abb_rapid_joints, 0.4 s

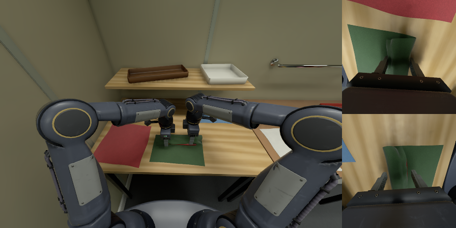R joints -14 23 12 98 -25 69 -52, 428 -103 50, 0 0 -100, -100 3 0, 68. L joints -24 34 9 95 -24 65 -46, 433 24 16, 0 0 -100, 100 -2 0, 57. Torso joints 309. Base. Head 0 42. Camera 56 0 549, 74 0 -67, 0 -100 0
T_ROB_R: MoveAbsJ [-14.1,23.4,12.2,98.4,-24.5,69.5,-51.9], vmax, fine, tool0;
T_ROB_R: g_MoveTo 67.9;
T_ROB_L: MoveAbsJ [-24.5,33.8,8.7,94.6,-24.3,65.0,-46.2], vmax, fine, tool0;
T_ROB_L: g_MoveTo 56.9;
Set_torso [309.0];
Set_base [0.0,0.0,0.0];
Set_head [-0.1,42.1];

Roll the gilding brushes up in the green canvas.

T_ROB_R: MoveAbsJ [-15.1,17.3,13.4,102.2,-22.8,72.1,-51.2], vmax, fine, tool0;
T_ROB_L: MoveAbsJ [-24.5,33.9,8.7,94.6,-24.3,65.0,-46.2], vmax, fine, tool0;
T_ROB_L: g_MoveTo 52.2;
Set_head [-0.1,42.2];
